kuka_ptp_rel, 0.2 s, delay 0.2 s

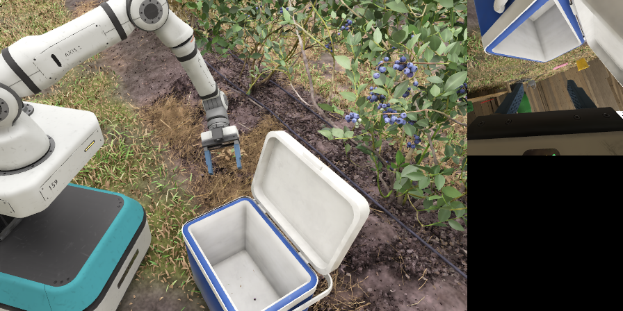R joints -45 65 92 -60 72 -6, 532 218 444, 36 -81 -47, 93 27 25, 77. Torso joints 171. Camera 741 -485 1119, -19 74 -65, 97 25 0

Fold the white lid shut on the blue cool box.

PTP_REL {A1 -1.53, A2 4.57, A3 -8.37, A4 -7.04, A5 6.49, A6 -12.22}
